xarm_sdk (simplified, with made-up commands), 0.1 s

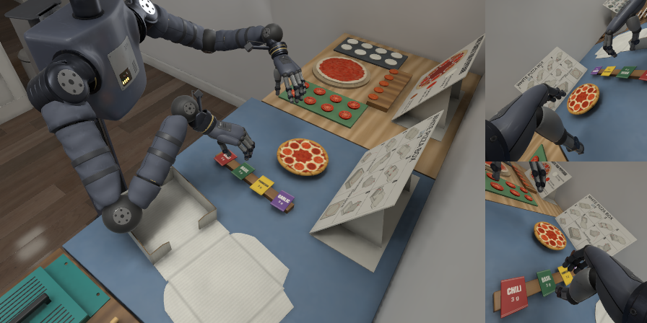R 476 -84 111, 20 4 -98, 96 19 21, 39, tips 15 20 124, 21 74 125, 4 74 125, -13 75 122, -27 76 109. L 589 185 153, 20 -30 -93, -51 78 -36, 96, tips 15 12 123, 21 -105 124, 4 -107 125, -13 -107 122, -28 -104 102. Base. Camera 614 -795 821, -12 68 -72, 98 20 3
right.set_servo_cartesian([476.4, -83.6, 111.0, 168.1, -0.2, 101.1])
right.set_gripper_position(345)
right.move_thumb(15.3, 20.0, 124.0)
right.move_index(21.0, 74.1, 125.1)
right.move_middle(4.3, 73.9, 125.0)
right.move_ring(-12.5, 74.5, 121.7)
right.move_little(-27.4, 76.5, 109.4)
left.set_servo_cartesian([589.0, 185.1, 152.8, -158.9, 0.0, -146.9])
left.set_gripper_position(850)
left.move_thumb(15.2, 12.5, 122.8)
left.move_index(21.3, -105.1, 124.5)
left.move_middle(3.7, -106.5, 125.3)
left.move_ring(-12.6, -106.7, 121.6)
left.move_little(-27.9, -104.4, 101.9)
base.move(0.0, 0.0, 0.0)

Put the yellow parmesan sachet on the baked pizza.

right.set_servo_cartesian([480.1, -84.1, 108.8, 168.5, -0.1, 102.8])
right.set_gripper_position(377)
right.move_thumb(15.4, 16.0, 124.0)
right.move_index(21.0, 77.7, 125.1)
right.move_middle(4.3, 77.4, 125.0)
right.move_ring(-12.6, 78.0, 121.7)
right.move_little(-27.3, 80.1, 109.4)
left.set_servo_cartesian([589.5, 185.3, 152.5, -158.9, 0.0, -146.9])
left.move_thumb(15.4, 12.4, 123.1)
left.move_index(21.3, -105.3, 124.0)
left.move_middle(3.7, -106.6, 124.7)
left.move_ring(-12.7, -106.9, 121.5)
left.move_little(-27.8, -104.1, 102.0)
base.move(0.1, 0.0, 0.0)
